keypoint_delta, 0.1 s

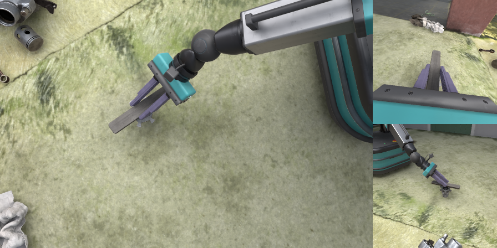R -126 835 115, -66 59 -47, -58 0 82, 34. Camera 955, 0 100 9, 100 0 0

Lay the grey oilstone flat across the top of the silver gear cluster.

R500502498494501507506501490
